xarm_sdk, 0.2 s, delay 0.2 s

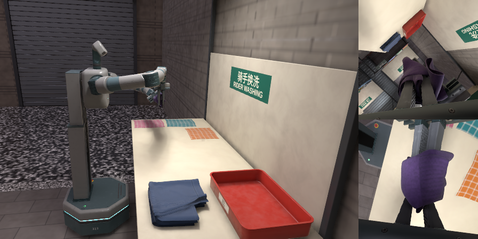R 545 -135 308, -1 0 -100, 98 17 -1, 21. L 539 -101 334, 17 -98 0, 81 15 56, 12. Base. Camera 282 -2088 775, 20 94 -29, 98 -20 4
right.set_servo_cartesian([545.1, -134.9, 307.8, -179.5, 0.0, 99.9])
right.set_gripper_position(137)
left.set_servo_cartesian([538.5, -100.8, 334.3, 89.9, 55.7, 9.9])
left.set_gripper_position(81)
base.move(0.0, 0.0, 0.0)

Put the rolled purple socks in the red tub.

right.set_servo_cartesian([544.5, -134.6, 307.9, -179.8, 0.2, 99.9])
right.set_gripper_position(91)
left.set_servo_cartesian([538.3, -101.5, 334.3, 89.8, 55.6, 10.0])
left.set_gripper_position(85)
